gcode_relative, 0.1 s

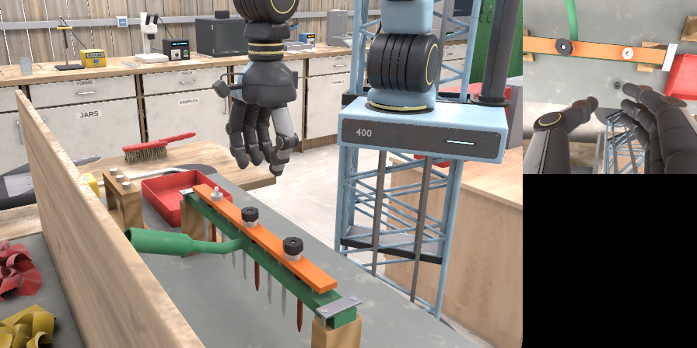R 473 -173 216, 1 0 -100, -54 -84 0, 38, tips 0 -32 176, 30 29 178, 0 29 178, -30 30 178. Camera 1210 144 495, -85 -38 -36, -40 92 -1

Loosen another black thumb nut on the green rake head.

G91 G1 X12.4 Y2.5 Z2.3 A0.0 B0.0 C-8.4 S38.2
